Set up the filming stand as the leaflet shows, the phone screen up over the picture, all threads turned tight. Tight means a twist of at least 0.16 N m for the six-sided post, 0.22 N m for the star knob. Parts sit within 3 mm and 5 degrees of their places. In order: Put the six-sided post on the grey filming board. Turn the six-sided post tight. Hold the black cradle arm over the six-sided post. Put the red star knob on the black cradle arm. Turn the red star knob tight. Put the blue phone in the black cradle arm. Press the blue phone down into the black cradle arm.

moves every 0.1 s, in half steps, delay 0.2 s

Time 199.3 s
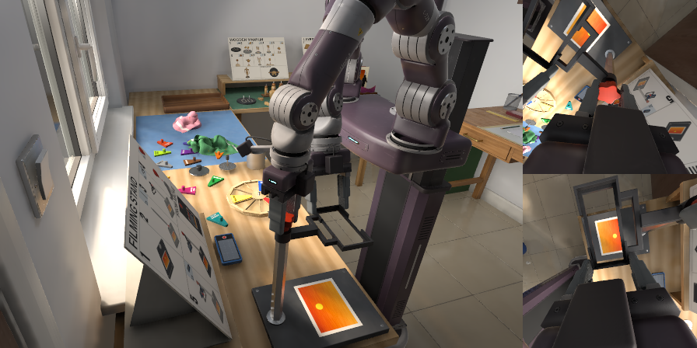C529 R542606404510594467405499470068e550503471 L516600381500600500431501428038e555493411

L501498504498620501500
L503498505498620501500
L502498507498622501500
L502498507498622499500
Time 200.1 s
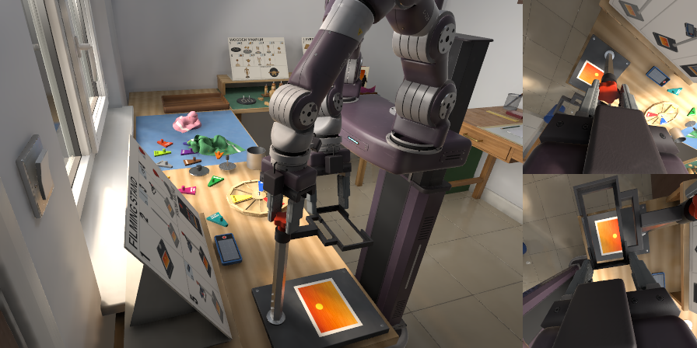C529 R541606404510594467405500469068e550503472 L516600381500600500451500587038e555493411

L505498504498622499500
L505498504498622499500
L506498502498622501500
Re498504499 L506498502498622501500e497494497
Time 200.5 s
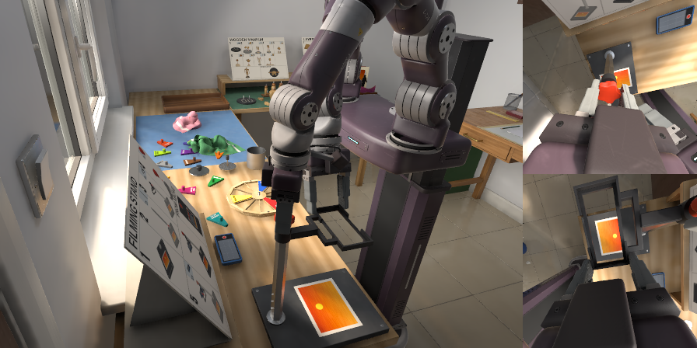C529 R541606404510594467405500469068e550503472 L516600381500600501536499593038e555493411

L504498501496624501500
L504498501496622501500
L504498501498622501500
L502498501498618501500
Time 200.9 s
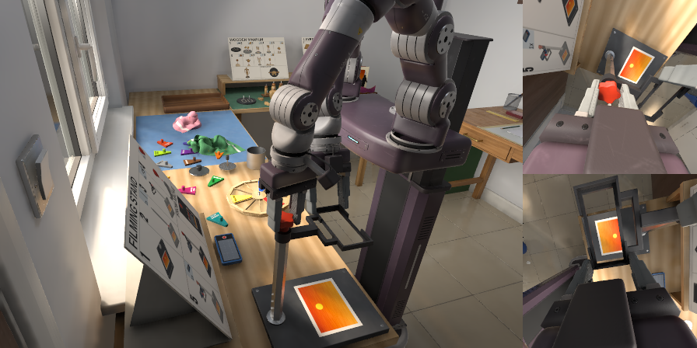C529 R541606404510594467405500469068e550503472 L517600381501600501595499530038e555492411

L502498501498612501500
L502498501498594501500
L502498501499568502500
L502498501499540502500
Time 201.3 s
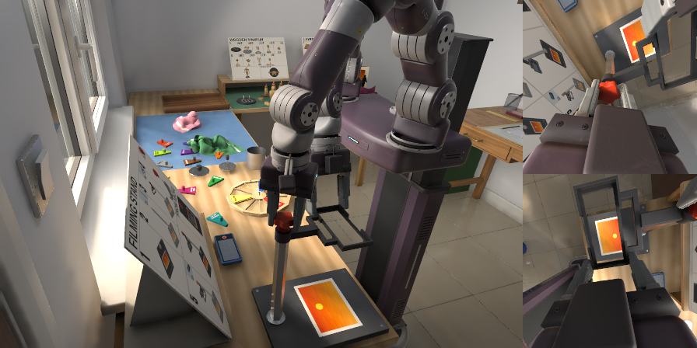C529 R541606404510594467405500469068e550504472 L517600381501600500589499454038e555492411

L502498501499518502500
hold
hold
L501498502499498502516
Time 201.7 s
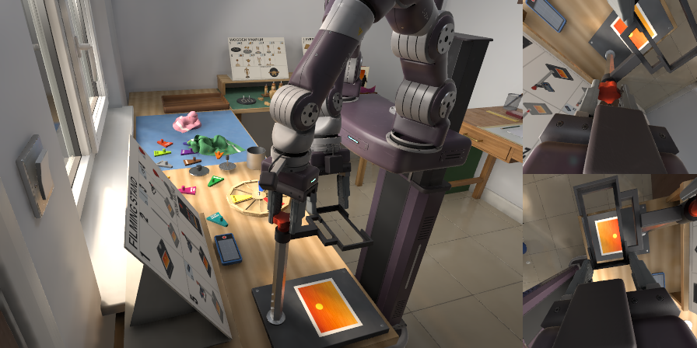C529 R541606404510594467405500469068e550504472 L517600381501600500579500438038e555492410

hold
hold
hold
L501498502500496500500
